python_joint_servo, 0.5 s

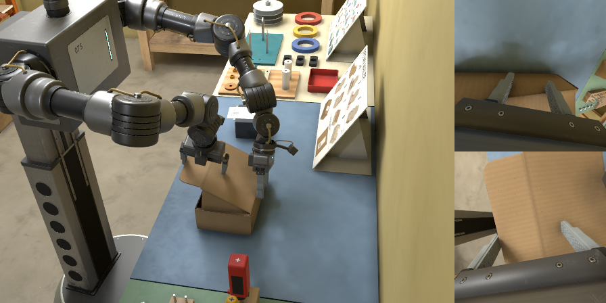R joints 94 15 -114 101 -49 14 -96, 449 -31 161, -21 33 -92, 98 9 -19, 110. L joints 83 5 -120 61 -35 17 -20, 616 3 67, 5 -42 -91, 7 -90 42, 60. Torso joints 816. Base. Camera 939 -1105 1103, -29 74 -61, 95 32 -6
right.servo_j([1.646, 0.269, -1.988, 1.768, -0.847, 0.236, -1.682])
right.gripper.move(0.110)
left.servo_j([1.445, 0.084, -2.094, 1.071, -0.619, 0.288, -0.342])
left.gripper.move(0.060)
torso.move(0.816)
base.move(0.000, 0.000, 0.000)

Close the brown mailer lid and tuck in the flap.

right.servo_j([1.633, 0.290, -2.012, 1.905, -0.792, -0.122, -1.695])
left.servo_j([1.444, 0.080, -2.094, 1.067, -0.625, 0.300, -0.339])
